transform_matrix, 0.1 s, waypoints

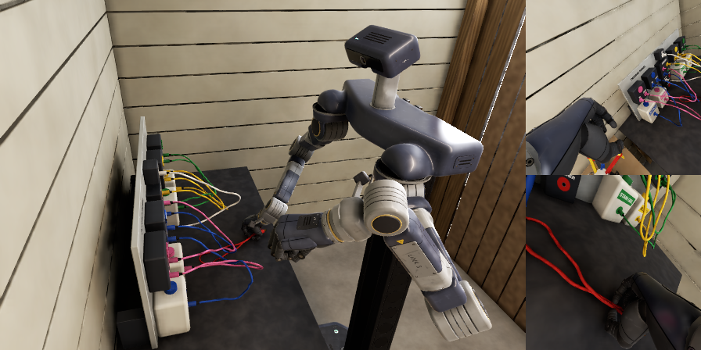R 330 -306 -3, 0 0 -100, 54 -84 0, 1, tips 17 34 107, 19 57 108, 6 45 64, -10 42 57, -22 41 52. L 407 342 511, 12 -25 -96, -88 43 -22, 12, tips 15 -28 124, 16 -66 125, 6 -44 75, -10 -40 66, -21 -39 59. Base. Camera 598 864 1014, -22 -83 -51, -97 24 2
right matrix: 0.842 0.539 0.003 0.330 0.539 -0.842 -0.004 -0.306 0.001 0.005 -1.000 -0.003; gripper: 0.001; thumb: 0.017 0.034 0.107; index: 0.019 0.057 0.108; middle: 0.006 0.045 0.064; ring: -0.010 0.042 0.057; little: -0.022 0.041 0.052
left matrix: -0.468 -0.876 0.115 0.407 -0.867 0.430 -0.252 0.342 0.171 -0.218 -0.961 0.511; gripper: 0.012; thumb: 0.015 -0.028 0.124; index: 0.016 -0.066 0.125; middle: 0.006 -0.044 0.075; ring: -0.010 -0.040 0.066; little: -0.021 -0.039 0.059
base: 0.000 0.000 0.000

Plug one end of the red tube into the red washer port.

right matrix: 0.856 0.517 -0.001 0.327 0.517 -0.856 0.000 -0.315 -0.001 0.000 -1.000 -0.002; gripper: 0.000; thumb: 0.018 0.039 0.105; index: 0.019 0.053 0.106; ring: -0.010 0.043 0.057
left matrix: -0.467 -0.876 0.119 0.406 -0.868 0.429 -0.250 0.342 0.168 -0.220 -0.961 0.511; index: 0.015 -0.066 0.125
base: 0.000 0.000 0.001
